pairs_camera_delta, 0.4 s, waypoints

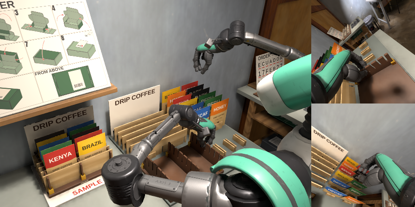R 177 -134 1127, -10 78 61, -57 -55 61, 9, tips 15 35 124, 24 59 126, 6 59 126, -10 40 66, -21 40 59. L 188 154 1096, 5 81 59, -82 37 -44, 0, tips 15 -39 124, 25 -54 125, 6 -54 125, -10 -43 56, -21 -38 54. Base. Camera 784, 2 -85 -52

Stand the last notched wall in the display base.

R: position x=+0 y=+0 z=+1 thumb thumb_x=+0 thumb_y=+0 thumb_z=+0 index index_x=+0 index_y=+0 index_z=+0 middle middle_x=+0 middle_y=+0 middle_z=+0 ring ring_x=+0 ring_y=+0 ring_z=+0 little little_x=+0 little_y=+0 little_z=+0 | L: position x=+0 y=+3 z=+2 rotation rx=-0.2 ry=+0.0 rz=+0.1 grip=+5 thumb thumb_x=+0 thumb_y=+3 thumb_z=+0 index index_x=+0 index_y=-3 index_z=+0 middle middle_x=+0 middle_y=-3 middle_z=+0 ring ring_x=+0 ring_y=+0 ring_z=-1 little little_x=+1 little_y=+0 little_z=+0 | base forward=+0 left=+0 turn_left=+0.0
